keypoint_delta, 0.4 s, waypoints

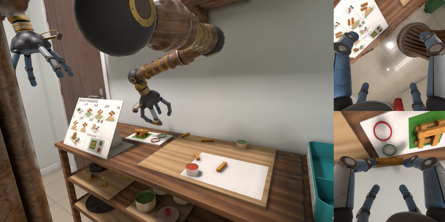R -61 275 1026, 35 87 33, -5 -33 94, 94, tips 0 -58 179, 59 2 179, 0 56 179, -56 0 179. L -495 7 739, 18 98 5, 85 -13 -51, 195, tips 0 110 179, 110 0 179, 0 -110 179, -110 0 179. Camera 411, -1 23 97, 100 6 0

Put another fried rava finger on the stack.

R441517555501499524460501509t500502499i497498500m500500500r500500500 L500500500
